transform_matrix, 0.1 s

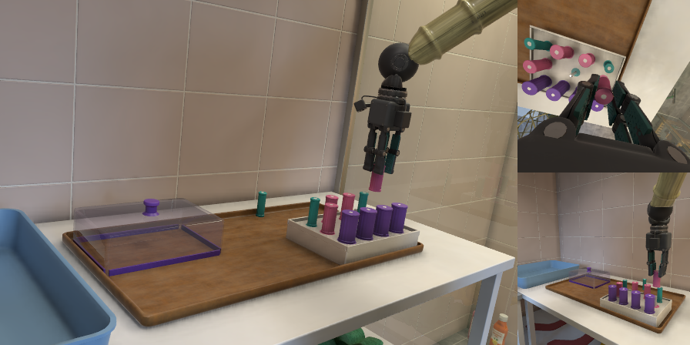R 639 -390 184, 2 0 -100, -12 -99 0, 26. Camera 96 612 372, 66 -72 -21, -72 -69 11
matrix: 0.992 -0.122 0.022 0.639 -0.122 -0.993 -0.002 -0.390 0.022 -0.001 -1.000 0.184; gripper: 0.026

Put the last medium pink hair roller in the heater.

matrix: 0.992 -0.123 0.013 0.624 -0.123 -0.992 -0.002 -0.391 0.013 0.000 -1.000 0.165; gripper: 0.018
